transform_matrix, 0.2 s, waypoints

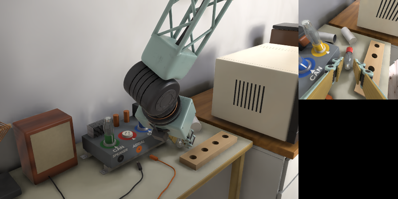R 790 326 36, 28 -63 -72, -94 -32 -9, 35. Base. Camera 319 905 469, 67 -64 -38, -69 -72 -1
matrix: 0.179 -0.943 0.280 0.790 -0.706 -0.321 -0.631 0.326 0.685 -0.085 -0.724 0.036; gripper: 0.035
base: 0.000 0.000 0.000

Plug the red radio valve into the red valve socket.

matrix: 0.181 -0.942 0.283 0.790 -0.710 -0.324 -0.625 0.326 0.681 -0.088 -0.727 0.034
